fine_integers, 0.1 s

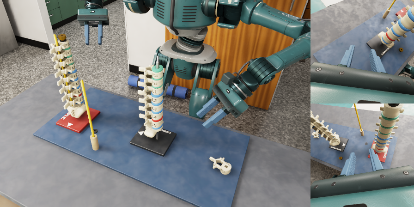R 419 -203 307, 63 35 -69, 50 -87 1, 35. L 528 278 199, 46 -55 -70, -76 -65 0, 39. Base. Camera 1103 405 701, -70 -36 -61, -45 89 0
41862,-20285,30693,-26310,-7021,-11264,3474,52768,27836,19930,23835,-10971,10046,3946,0,0,0

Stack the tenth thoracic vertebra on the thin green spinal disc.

41870,-20284,30677,-26315,-7020,-11261,3474,53027,30588,15952,25061,-9330,10514,3946,-1,-6,1
